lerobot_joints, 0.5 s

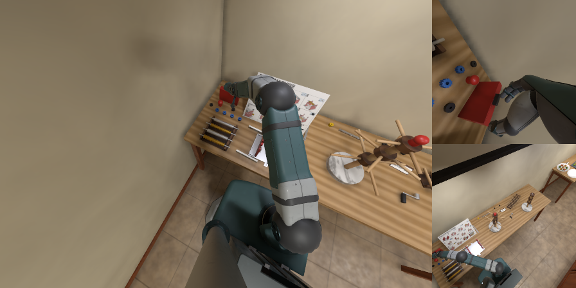R joints -35 61 75 -5 -50, 676 418 1014, 55 -17 -82, 29 96 0, 54, tips 15 12 124, 24 81 125, 6 81 125. Torso joints 807. Base. Camera -5 201 1737, 38 19 -90, 45 -89 0
{"j1.pos": -35.4, "j2.pos": 61.1, "j3.pos": 74.8, "j4.pos": -5.0, "j5.pos": -49.9, "grip.pos": 56, "thumb_x.pos": 15.3, "thumb_y.pos": 12.3, "thumb_z.pos": 124.2, "index_x.pos": 23.5, "index_y.pos": 81.3, "index_z.pos": 125.4, "middle_x.pos": 6.2, "middle_y.pos": 81.3, "middle_z.pos": 124.9, "t1.pos": 806.9, "forward.pos": 0.0, "left.pos": 0.0, "turn_left.pos": 0.0}

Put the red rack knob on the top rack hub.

{"j1.pos": -41.5, "j2.pos": 73.1, "j3.pos": 60.5, "j4.pos": -2.7, "j5.pos": -49.1, "grip.pos": 57, "thumb_x.pos": 15.4, "thumb_y.pos": 12.6, "thumb_z.pos": 123.9, "index_x.pos": 23.3, "index_y.pos": 80.9, "index_z.pos": 125.4, "middle_x.pos": 6.2, "middle_y.pos": 81.5, "middle_z.pos": 124.9, "t1.pos": 807.0, "forward.pos": 0.0, "left.pos": 0.0, "turn_left.pos": 0.0}
